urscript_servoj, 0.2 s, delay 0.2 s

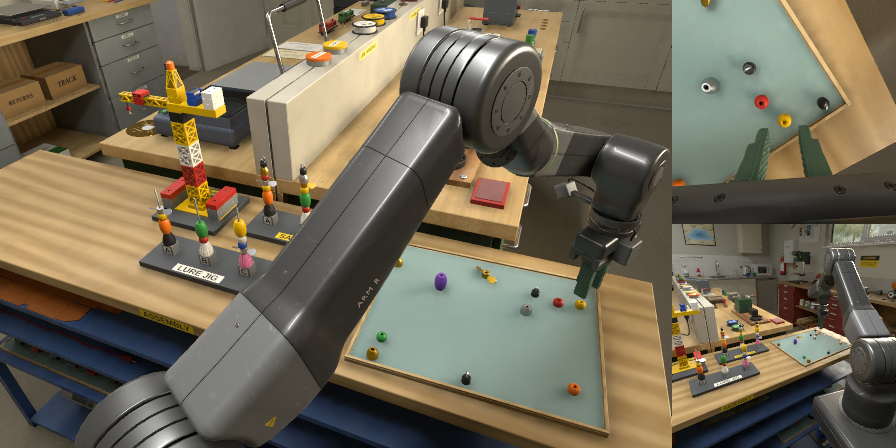R joints 13 63 48 0 69 -87, 709 -219 63, 0 0 -100, 96 -28 0, 29. Torso joints 462. Base. Camera -19 -256 624, 64 50 -58, 60 -80 -3
servoj([0.2304, 1.0986, 0.8341, 0.0010, 1.2059, -1.5180])
rq_move(188)
set_torso([0.462])
set_base([0.000, 0.000, 0.0000])

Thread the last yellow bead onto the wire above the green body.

servoj([0.2285, 1.1221, 0.8411, 0.0009, 1.1755, -1.5161])
set_base([0.000, 0.000, 0.0001])
